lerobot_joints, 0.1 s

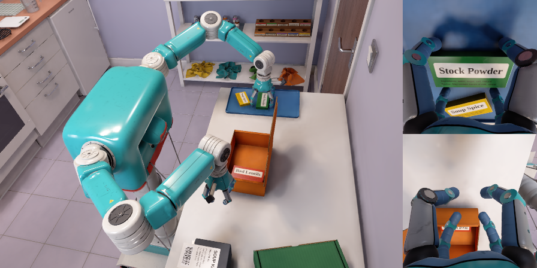R joints 96 66 -75 111 105 -90 -67, 425 -220 137, 1 0 -100, -69 73 0, 45, tips 0 -29 123, 29 0 123, 0 29 123, -29 0 123. L joints 92 76 -102 92 -76 69 -13, 490 406 16, 0 1 -100, 73 -69 -1, 103, tips 0 58 123, 58 0 123, 0 -58 123, -58 0 123. Torso joints 385. Base. Camera 592 -751 973, -25 66 -71, 96 24 -11
{"right_j1.pos": 95.8, "right_j2.pos": 65.5, "right_j3.pos": -75.1, "right_j4.pos": 111.4, "right_j5.pos": 105.3, "right_j6.pos": -89.5, "right_j7.pos": -67.2, "right_grip.pos": 36, "right_thumb_x.pos": 0.0, "right_thumb_y.pos": -29.4, "right_thumb_z.pos": 122.9, "right_index_x.pos": 29.1, "right_index_y.pos": 0.0, "right_index_z.pos": 123.3, "right_middle_x.pos": 0.0, "right_middle_y.pos": 28.8, "right_middle_z.pos": 122.9, "right_ring_x.pos": -28.8, "right_ring_y.pos": 0.0, "right_ring_z.pos": 123.0, "left_j1.pos": 92.0, "left_j2.pos": 75.7, "left_j3.pos": -101.6, "left_j4.pos": 91.9, "left_j5.pos": -75.7, "left_j6.pos": 69.1, "left_j7.pos": -13.3, "left_grip.pos": 82, "left_thumb_x.pos": 0.0, "left_thumb_y.pos": 58.4, "left_thumb_z.pos": 123.4, "left_index_x.pos": 57.9, "left_index_y.pos": 0.0, "left_index_z.pos": 123.4, "left_middle_x.pos": 0.0, "left_middle_y.pos": -57.8, "left_middle_z.pos": 123.1, "left_ring_x.pos": -58.2, "left_ring_y.pos": 0.0, "left_ring_z.pos": 123.1, "t1.pos": 385.3, "forward.pos": 0.0, "left.pos": 0.0, "turn_left.pos": 0.0}

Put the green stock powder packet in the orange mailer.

{"right_j1.pos": 95.9, "right_j2.pos": 65.5, "right_j3.pos": -75.1, "right_j4.pos": 111.4, "right_j5.pos": 105.4, "right_j6.pos": -89.6, "right_j7.pos": -67.2, "right_grip.pos": 36, "right_thumb_x.pos": 0.0, "right_thumb_y.pos": -29.5, "right_thumb_z.pos": 122.9, "right_index_x.pos": 29.2, "right_index_y.pos": 0.0, "right_index_z.pos": 123.3, "right_middle_x.pos": 0.0, "right_middle_y.pos": 28.9, "right_middle_z.pos": 122.9, "right_ring_x.pos": -29.0, "right_ring_y.pos": 0.0, "right_ring_z.pos": 123.0, "left_j1.pos": 91.9, "left_j2.pos": 75.7, "left_j3.pos": -101.5, "left_j4.pos": 91.7, "left_j5.pos": -75.4, "left_j6.pos": 69.2, "left_j7.pos": -13.6, "left_grip.pos": 78, "left_thumb_x.pos": 0.0, "left_thumb_y.pos": 53.4, "left_thumb_z.pos": 123.4, "left_index_x.pos": 54.9, "left_index_y.pos": 0.0, "left_index_z.pos": 123.4, "left_middle_x.pos": 0.0, "left_middle_y.pos": -53.8, "left_middle_z.pos": 123.1, "left_ring_x.pos": -54.2, "left_ring_y.pos": 0.0, "left_ring_z.pos": 123.1, "t1.pos": 385.2, "forward.pos": -0.2, "left.pos": 0.0, "turn_left.pos": 0.0}
